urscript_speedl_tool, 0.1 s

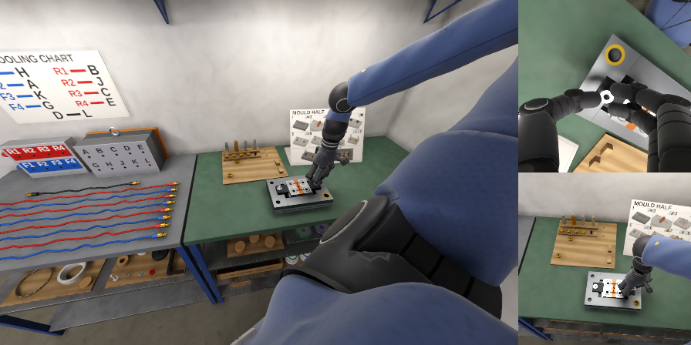R 264 523 561, 0 100 0, -77 0 -64, 10, tips 0 -16 157, 15 17 159, -15 16 158. Base. Head -44 40. Camera 609, 0 65 76, 100 0 0

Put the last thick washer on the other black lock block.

speedl(in_tool([-0.006, -0.002, 0.008, 0.00, 0.00, 0.00]), a=5)
rq_move(255)
set_thumb([0.000, 0.000, 0.000])
set_index([0.000, 0.000, 0.000])
set_middle([0.000, 0.000, 0.000])
set_base([0.000, 0.000, 0.00])
set_head([0.00, 0.00])
